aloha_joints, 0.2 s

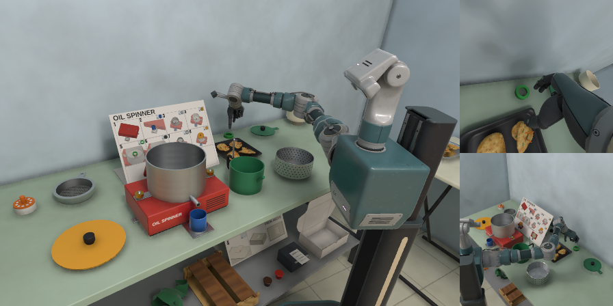R joints 59 93 -59 71 54 -83 84, 350 -761 886, 4 -3 -100, -23 -97 2, 67, tips 15 6 124, 24 88 126, 6 88 125, -10 40 66, -22 39 59. Torso joints 565. Base. Camera 517 715 1488, -10 -88 -46, -99 8 6
[1.035, 1.631, -1.029, 1.236, 0.934, -1.453, 1.472, 0.70, 0.015, 0.006, 0.124, 0.024, 0.088, 0.126, 0.006, 0.088, 0.125, -0.010, 0.040, 0.066, -0.022, 0.039, 0.059, 0.565, 0.000, 0.000, 0.000]

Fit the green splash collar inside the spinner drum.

[1.048, 1.520, -1.001, 0.981, 0.882, -1.395, 1.427, 0.71, 0.015, 0.006, 0.124, 0.024, 0.088, 0.125, 0.006, 0.089, 0.125, -0.010, 0.040, 0.065, -0.021, 0.039, 0.059, 0.565, 0.000, 0.000, 0.000]
